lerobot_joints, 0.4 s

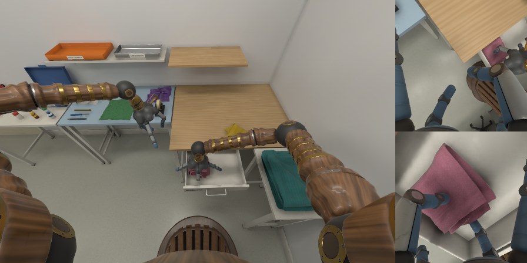R joints 25 65 -121 99 57 -66 -91, 505 -4 720, 0 1 -100, -100 0 0, 69, tips 0 -47 179, 146 0 157, 0 42 179, -140 0 163. L joints 55 94 -111 106 -84 56 -32, 662 244 989, 5 -26 -97, 20 -94 26, 44, tips 0 32 179, 146 0 158, 0 -32 179, -146 0 157. Torso joints 421. Base. Head 0 52. Camera 113 2 1658, 61 0 -79, 0 -100 0
{"right_j1.pos": 24.6, "right_j2.pos": 65.1, "right_j3.pos": -121.5, "right_j4.pos": 98.9, "right_j5.pos": 57.4, "right_j6.pos": -65.9, "right_j7.pos": -91.3, "right_grip.pos": 35, "right_thumb_x.pos": 0.0, "right_thumb_y.pos": -46.8, "right_thumb_z.pos": 178.5, "right_index_x.pos": 146.1, "right_index_y.pos": 0.0, "right_index_z.pos": 157.4, "right_middle_x.pos": 0.3, "right_middle_y.pos": 41.6, "right_middle_z.pos": 179.1, "right_ring_x.pos": -140.4, "right_ring_y.pos": 0.0, "right_ring_z.pos": 162.5, "left_j1.pos": 55.3, "left_j2.pos": 93.8, "left_j3.pos": -110.6, "left_j4.pos": 106.3, "left_j5.pos": -83.8, "left_j6.pos": 55.9, "left_j7.pos": -31.5, "left_grip.pos": 22, "left_thumb_x.pos": 0.0, "left_thumb_y.pos": 31.7, "left_thumb_z.pos": 179.1, "left_index_x.pos": 146.0, "left_index_y.pos": -0.1, "left_index_z.pos": 157.5, "left_middle_x.pos": 0.1, "left_middle_y.pos": -31.8, "left_middle_z.pos": 179.1, "left_ring_x.pos": -146.3, "left_ring_y.pos": 0.0, "left_ring_z.pos": 157.3, "t1.pos": 421.3, "forward.pos": 0.0, "left.pos": 0.0, "turn_left.pos": 0.0, "pan.pos": 0.0, "tilt.pos": 52.1}

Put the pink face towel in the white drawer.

{"right_j1.pos": 24.6, "right_j2.pos": 65.0, "right_j3.pos": -121.6, "right_j4.pos": 99.1, "right_j5.pos": 57.3, "right_j6.pos": -66.0, "right_j7.pos": -91.1, "right_grip.pos": 42, "right_thumb_x.pos": 0.0, "right_thumb_y.pos": -53.4, "right_thumb_z.pos": 178.4, "right_index_x.pos": 146.0, "right_index_y.pos": 0.0, "right_index_z.pos": 157.5, "right_middle_x.pos": 0.3, "right_middle_y.pos": 47.5, "right_middle_z.pos": 179.0, "right_ring_x.pos": -145.7, "right_ring_y.pos": 0.0, "right_ring_z.pos": 157.1, "left_j1.pos": 55.3, "left_j2.pos": 93.8, "left_j3.pos": -110.6, "left_j4.pos": 106.3, "left_j5.pos": -83.8, "left_j6.pos": 55.9, "left_j7.pos": -31.5, "left_grip.pos": 22, "left_thumb_x.pos": 0.0, "left_thumb_y.pos": 31.7, "left_thumb_z.pos": 179.1, "left_index_x.pos": 146.7, "left_index_y.pos": -0.1, "left_index_z.pos": 157.5, "left_middle_x.pos": 0.1, "left_middle_y.pos": -31.9, "left_middle_z.pos": 179.0, "left_ring_x.pos": -145.5, "left_ring_y.pos": 0.0, "left_ring_z.pos": 157.6, "t1.pos": 421.3, "forward.pos": 0.0, "left.pos": 0.0, "turn_left.pos": 0.0, "pan.pos": 0.0, "tilt.pos": 52.1}
